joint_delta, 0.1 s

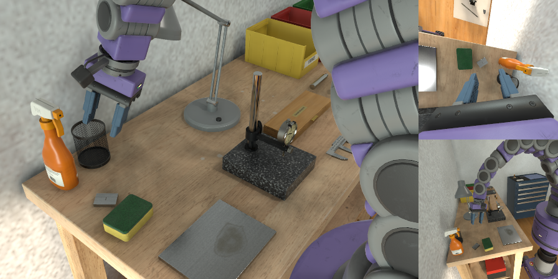R joints 6 11 7 23 6 13 52, 602 -50 235, 27 19 -94, 90 28 32, 47. Torso joints 192. Camera 77 349 665, 46 -66 -60, -82 -58 1

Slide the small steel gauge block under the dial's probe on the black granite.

R505510521511546468569500
